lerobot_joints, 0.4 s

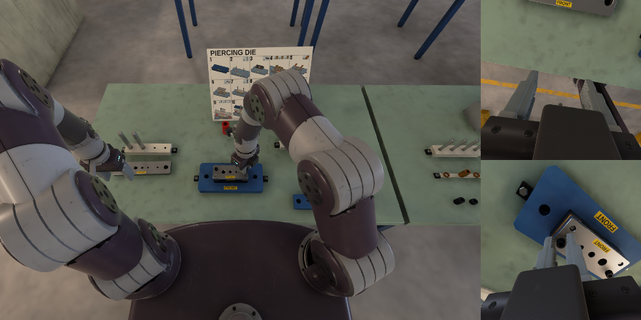R joints -26 41 38 83 0 19 158, 408 -21 944, 0 0 -100, -74 67 0, 18. L joints 35 11 46 98 -1 26 -34, 328 377 1054, -1 0 -100, 0 -100 0, 63. Torso joints 871. Base. Head -1 61. Camera 8 1 1729, 48 -1 -88, -1 -100 0
{"right_j1.pos": -25.7, "right_j2.pos": 40.7, "right_j3.pos": 37.5, "right_j4.pos": 83.2, "right_j5.pos": -0.2, "right_j6.pos": 18.6, "right_j7.pos": 158.0, "right_grip.pos": 19, "left_j1.pos": 34.9, "left_j2.pos": 11.0, "left_j3.pos": 45.7, "left_j4.pos": 98.2, "left_j5.pos": -0.6, "left_j6.pos": 25.8, "left_j7.pos": -34.2, "left_grip.pos": 67, "t1.pos": 871.2, "forward.pos": 0.0, "left.pos": 0.0, "turn_left.pos": 0.0, "pan.pos": -0.7, "tilt.pos": 61.1}

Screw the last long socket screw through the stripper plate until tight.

{"right_j1.pos": -25.7, "right_j2.pos": 40.7, "right_j3.pos": 37.4, "right_j4.pos": 83.2, "right_j5.pos": -0.5, "right_j6.pos": 18.8, "right_j7.pos": 133.3, "right_grip.pos": 19, "left_j1.pos": 34.9, "left_j2.pos": 11.0, "left_j3.pos": 45.7, "left_j4.pos": 98.2, "left_j5.pos": -0.6, "left_j6.pos": 25.8, "left_j7.pos": -34.2, "left_grip.pos": 67, "t1.pos": 871.2, "forward.pos": -0.2, "left.pos": 0.0, "turn_left.pos": 0.0, "pan.pos": -0.8, "tilt.pos": 61.1}
